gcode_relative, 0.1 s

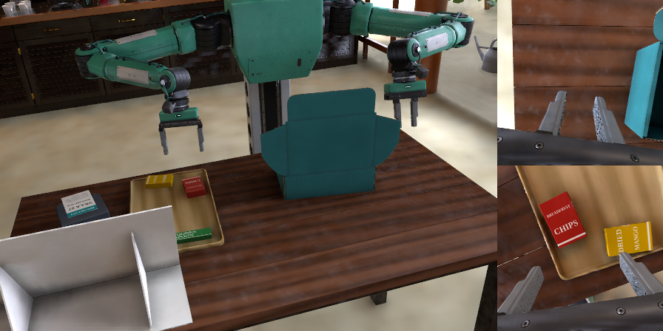R 474 -387 113, 21 -2 -98, -15 -99 -2, 98. L 590 272 149, 34 -3 -94, -10 -100 0, 35. Base. Camera 1793 -384 749, -87 13 -48, 18 98 -7

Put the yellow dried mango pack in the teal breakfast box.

T1 G91 G1 X-7.5 Y-23.7 Z-1.7 A-0.2 B0.1 C-0.4 S100.2
